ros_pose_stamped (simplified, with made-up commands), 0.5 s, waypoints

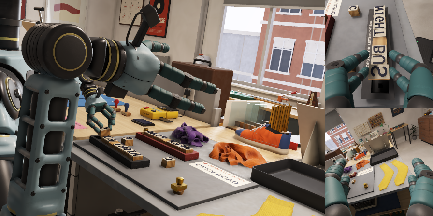R 383 -293 398, 85 51 -12, 44 -82 -37, 112, tips 19 -66 131, 19 66 131, -19 66 131, -19 -66 131. L 323 508 93, 40 -63 -66, -89 -44 -12, 33, tips 19 24 131, 19 -25 131, -19 -25 131, -19 26 131. Base. Camera 232 -885 458, 21 96 -19, 97 -19 13
right_pose: {position: {x: 0.3827, y: -0.2930, z: 0.3976}, orientation: {x: -0.746, y: -0.059, z: -0.593, w: 0.298}}
right_gripper: {position: 0.1117}
right_thumb: {thumb_x: 0.0186, thumb_y: -0.0658, thumb_z: 0.1312}
right_index: {index_x: 0.0186, index_y: 0.0657, index_z: 0.1312}
right_middle: {middle_x: -0.0186, middle_y: 0.0657, middle_z: 0.1312}
right_ring: {ring_x: -0.0186, ring_y: -0.0657, ring_z: 0.1312}
left_pose: {position: {x: 0.3235, y: 0.5080, z: 0.0935}, orientation: {x: 0.761, y: -0.503, z: 0.376, w: 0.166}}
left_gripper: {position: 0.0328}
left_thumb: {thumb_x: 0.0186, thumb_y: 0.0245, thumb_z: 0.1311}
left_index: {index_x: 0.0186, index_y: -0.0245, index_z: 0.1308}
left_middle: {middle_x: -0.0186, middle_y: -0.0254, middle_z: 0.1312}
left_ring: {ring_x: -0.0186, ring_y: 0.0258, ring_z: 0.1313}
base: {forward: 0.0000, left: 0.0000, turn_left: 0.000}

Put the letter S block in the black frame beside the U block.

right_pose: {position: {x: 0.3828, y: -0.2929, z: 0.3976}, orientation: {x: -0.746, y: -0.059, z: -0.593, w: 0.298}}
left_pose: {position: {x: 0.3217, y: 0.5069, z: 0.0778}, orientation: {x: 0.761, y: -0.504, z: 0.375, w: 0.163}}
left_gripper: {position: 0.0331}
left_thumb: {thumb_x: 0.0186, thumb_y: 0.0242, thumb_z: 0.1312}
left_index: {index_x: 0.0186, index_y: -0.0248, index_z: 0.1308}
left_middle: {middle_x: -0.0186, middle_y: -0.0104, middle_z: 0.1272}
left_ring: {ring_x: -0.0186, ring_y: 0.0103, ring_z: 0.1273}
